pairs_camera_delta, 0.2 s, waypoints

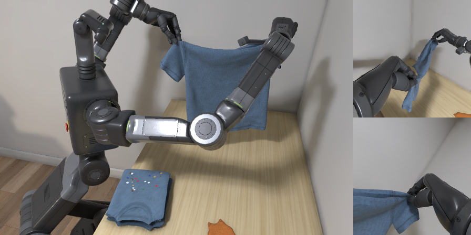R 353 -280 937, 32 10 94, 23 -97 2, 0, tips 16 39 125, 22 51 126, 6 49 126, -13 47 121, -28 49 109. L 3 -275 935, 50 87 6, -72 45 -53, 0, tips 15 -36 125, 21 -49 125, 4 -47 126, -13 -47 122, -28 -49 109. Base. Camera 791, -1 -84 -54

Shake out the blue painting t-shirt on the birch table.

R: position x=+1 y=+21 z=-12 rotation rx=-1.4 ry=-0.5 rz=+0.3 thumb thumb_x=+5 thumb_y=+39 thumb_z=-21 index index_x=-3 index_y=-22 index_z=-10 middle middle_x=-1 middle_y=-12 middle_z=-7 ring ring_x=+0 ring_y=+0 ring_z=+0 little little_x=+0 little_y=+0 little_z=+0 | L: position x=+1 y=+23 z=-13 rotation rx=+1.1 ry=+1.6 rz=+0.8 thumb thumb_x=+5 thumb_y=-39 thumb_z=-20 index index_x=-2 index_y=+21 index_z=-11 middle middle_x=+1 middle_y=+11 middle_z=-7 ring ring_x=+0 ring_y=+0 ring_z=+0 little little_x=+0 little_y=+0 little_z=+0 | base forward=+0 left=+0 turn_left=+0.0
